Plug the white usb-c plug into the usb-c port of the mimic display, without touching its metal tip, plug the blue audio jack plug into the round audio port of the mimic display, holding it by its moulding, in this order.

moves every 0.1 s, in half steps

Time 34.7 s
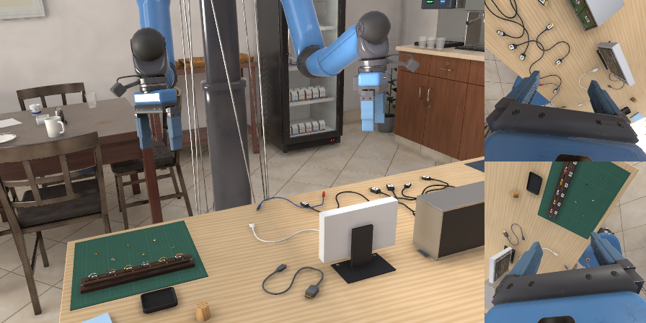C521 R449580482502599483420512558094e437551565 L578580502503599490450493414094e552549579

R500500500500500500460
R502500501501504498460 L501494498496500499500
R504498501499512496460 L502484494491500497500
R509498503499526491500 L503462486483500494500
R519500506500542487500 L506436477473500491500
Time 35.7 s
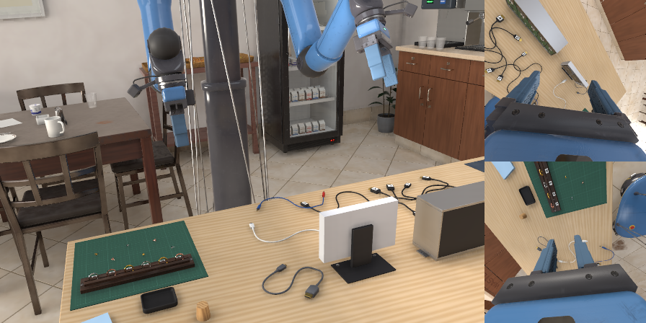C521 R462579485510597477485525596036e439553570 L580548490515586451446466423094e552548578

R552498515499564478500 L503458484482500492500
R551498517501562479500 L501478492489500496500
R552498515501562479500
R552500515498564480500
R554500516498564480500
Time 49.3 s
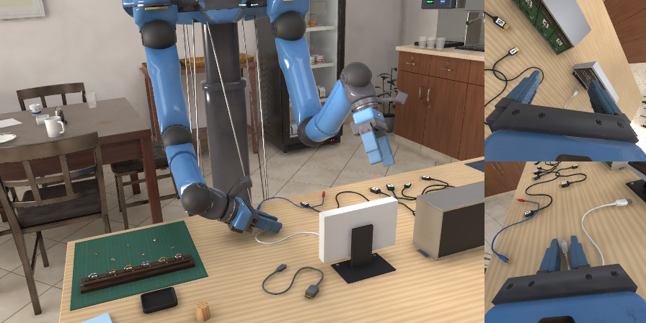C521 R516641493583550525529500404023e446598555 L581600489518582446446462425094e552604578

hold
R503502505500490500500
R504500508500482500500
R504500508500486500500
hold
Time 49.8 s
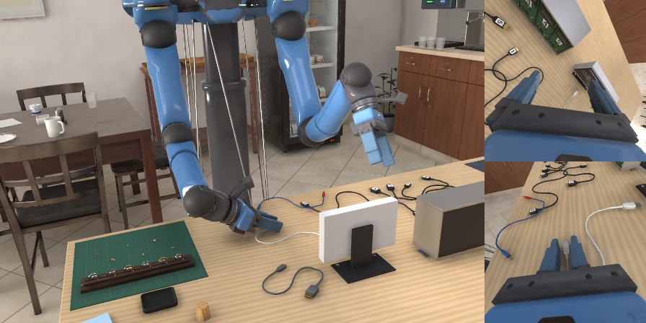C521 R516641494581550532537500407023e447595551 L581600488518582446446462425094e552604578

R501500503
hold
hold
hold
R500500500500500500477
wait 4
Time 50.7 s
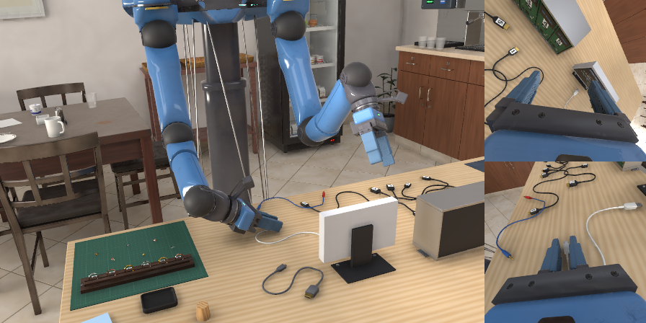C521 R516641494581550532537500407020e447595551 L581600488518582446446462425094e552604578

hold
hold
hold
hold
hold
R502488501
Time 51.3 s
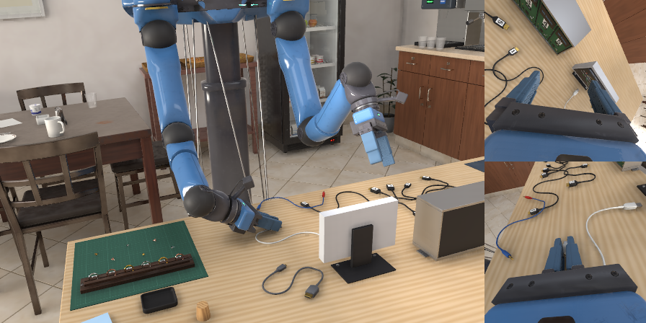C521 R516641494581550532537500407011e447595551 L581600488518582446446462425094e552604578

R503474499502502501500
R507462492515510494500
R511454485528522486500
R516458478537530483500
R517468474542534480500
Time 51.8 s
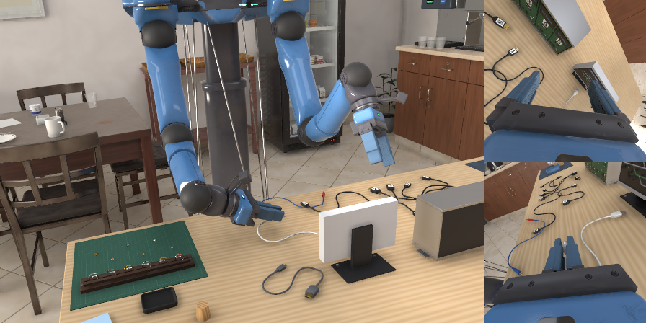C521 R518632492587540529527512404011e446595551 L581600488518582446446462425094e552604578

R518474470545536479500
R518478470545536479500
R519480468545536479500
R518484466545538479500
R518486464544538481500
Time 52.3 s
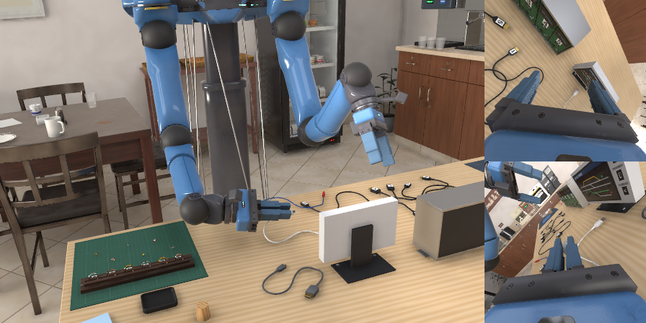C521 R523625483599512508501550414011e445598554 L581600488518582446446462425094e552604578

R517486461544536481500
R517490461543536478500
R516492459545538479500
R516494459545538479500
R516494457544538481500
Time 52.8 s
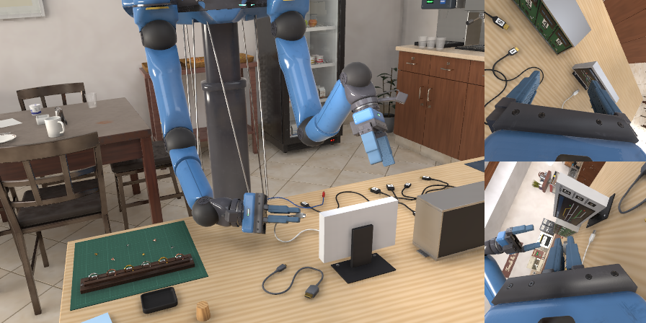C521 R528622471596495471489586450011e447602560 L581600488518582446446462425094e552604578

R516496457544536481500
R515496454545536479500
R516498451544536481500
R516500451542534482500
R514500458527526488500
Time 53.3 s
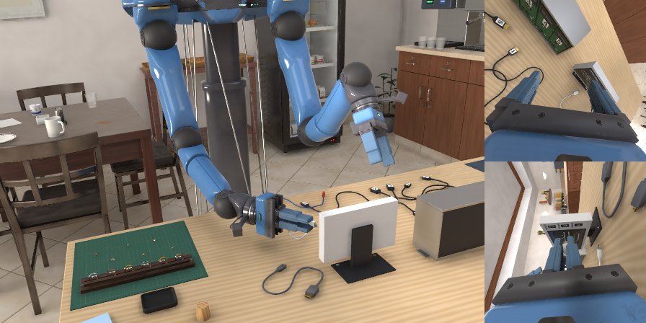C521 R532622457579498439498600494011e452602563 L581600488518582446446462425094e552604578

R510500470515514494500
R506500481
R505498491
R501500496
hold
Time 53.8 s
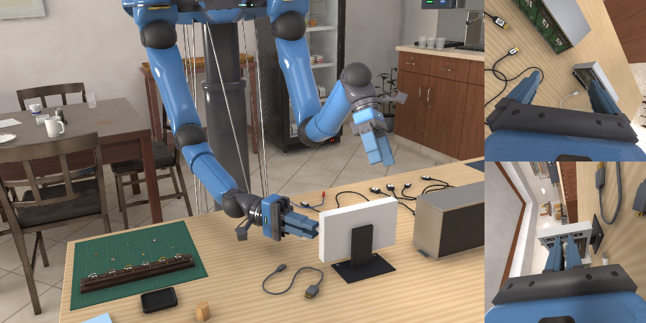C521 R534622452575500434500600500011e455599559 L581600488518582446446462425094e552604578

hold
hold
R503498499500502500500
R503498497500504500500
R504498495499506502500
R504498493499506502500
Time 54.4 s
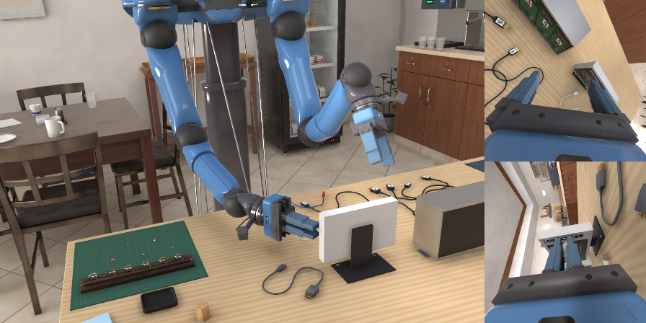C521 R535622451574501432499600500011e456599559 L581600488518582446446462425094e552604578

R503496492500504500500
hold
R501500496
R502500494
R502498494
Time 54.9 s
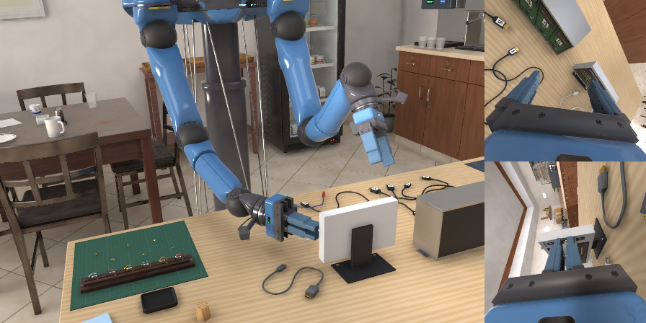C521 R535622450572501431499600500011e457598558 L581600488518582446446462425094e552604578

R503498492
R504498489500502500500
R504498487
R505498485
R506498483
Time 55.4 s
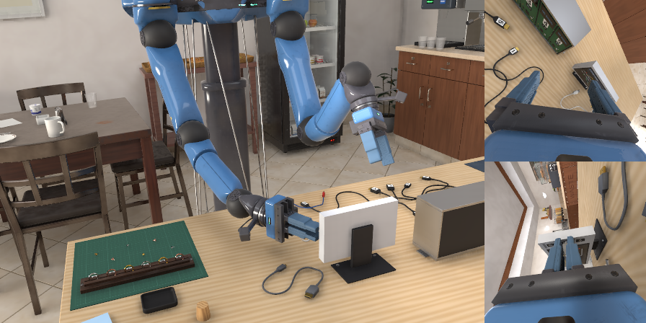C521 R535622449573500431500600500011e458596556 L580599489518582445445462425094e552604578

R506498481
R506498481
R501502498500502500500
R501500498
hold
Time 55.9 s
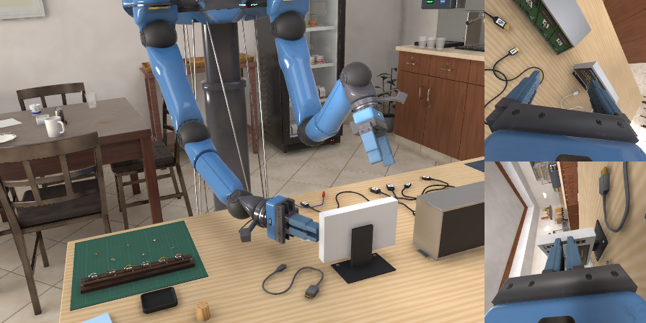C521 R536622448573500431500600500011e458595556 L581600488518582446446462425094e552604578

hold
R501500496 L500500500
hold
hold
R500498500 L500500500
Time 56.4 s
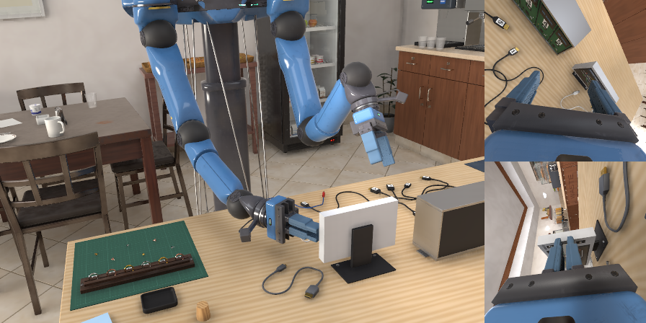C521 R536622448572500431500600500011e458595555 L581600489518582446446462425094e552604578

R499498502 L500500500
hold
hold
R499498502500500500519
hold
hold
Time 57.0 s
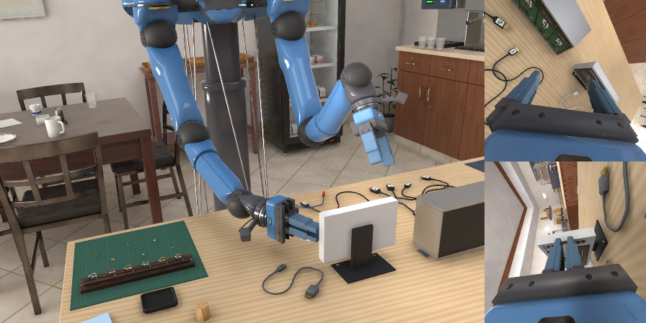C521 R536622448572501431499600500011e458596556 L581600488518582446446462425094e552604578

hold
hold
hold
hold
hold
R485496506498502499500 L495500503497506497460
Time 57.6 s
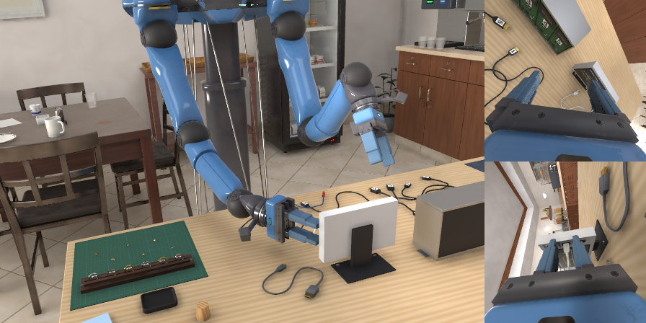C521 R536622448572500431499600500030e458596556 L581600488518582446446462425094e552604578

R466490512492504497500 L485502508494512492460
R436480521484504499500 L455510521490522484460
R413468528473502504500 L428518533488532479460
R402464529463496517500 L410524544487536477460
R404464529456490532500 L402528548485536476473
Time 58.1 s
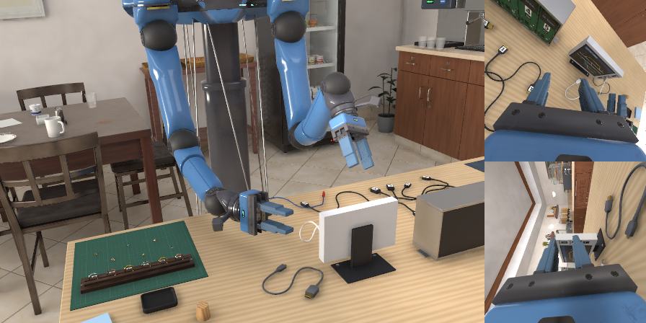C521 R517616454572491431494598480030e446606568 L566604495515574434424466444049e544612594

R413468528455488542500 L400532549486534479500
R420474524457488547500 L400532547487532481500
R426478520461488548500 L402534548487532481500
R429480517464488551500 L401536549487532481500
R432482515469490555500 L401538549487530481500
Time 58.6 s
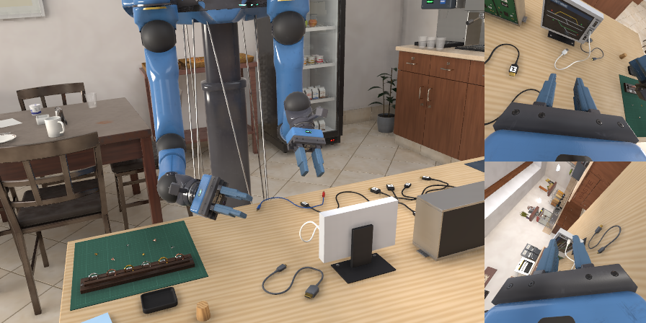C521 R495608461582501442459572443030e436610574 L538613509507562422405479475036e538616625

R432482513473494556500 L401538549487530481500
R433484511476496559500 L402542548487532481500
R433486511482496561500 L405548546487530481500
R434488510486500561500 L414552543489528484500
R434488508488502561500 L427552537490526486500
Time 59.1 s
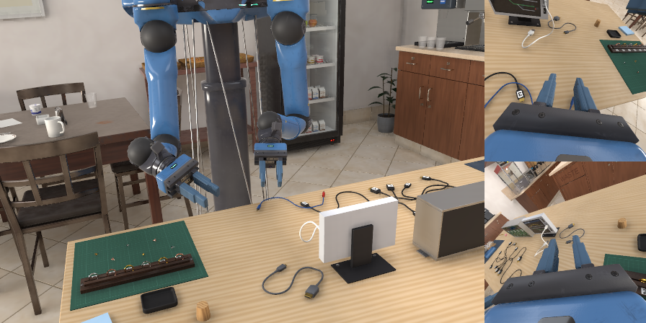C521 R476604465574534442433527431030e432610574 L512625523494552415400496505036e549613643

R434488508494506563500 L452544524494516492500
R432486507498510563500 L475532511
R432486507505514563500 L491518503
R434488508510518560500
R442488508513520555500
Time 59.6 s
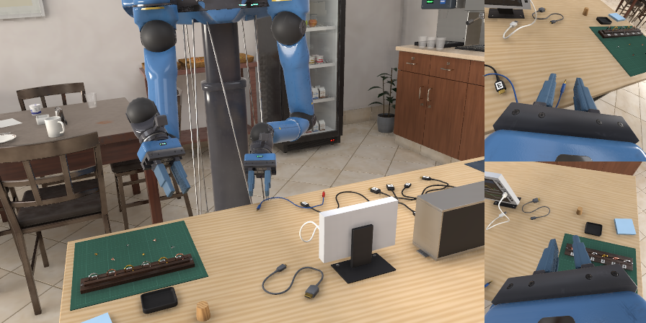C521 R459601467541566437423487437030e433608569 L505632526490550414401500512036e552612644

R453490508516520547500
R471494505515514532500
R487498502512510521500
hold
hold
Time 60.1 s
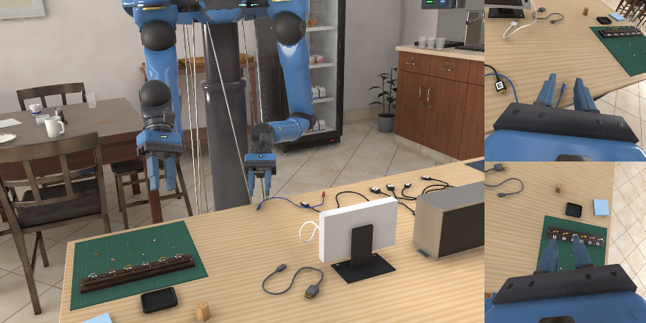C521 R450600468508581442422469445030e437604562 L505632526490550414401500512036e552612644

hold
hold
L499506496500504500484
L499512491500506500500
L499522491500508500500
L498530493500508500500
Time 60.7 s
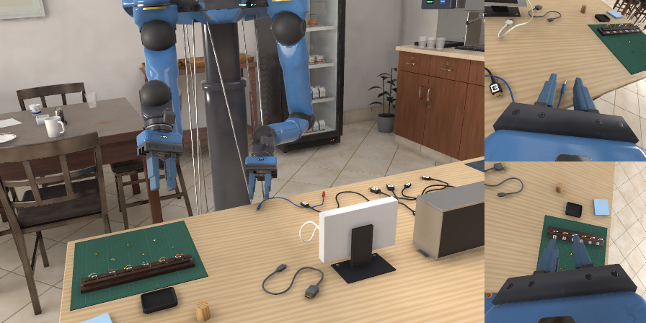C521 R450600468508581442423469445030e437604562 L505634525487550414401500515034e551612645

L499528497500506500500
L498520499
L500512500
L500506500
hold
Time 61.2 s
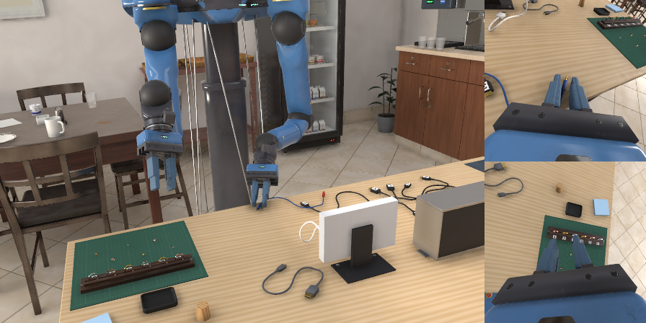C521 R450600468508581442423469445030e437604562 L504640524484550415402500519020e551612645

hold
hold
L500500500500500500480
hold
hold
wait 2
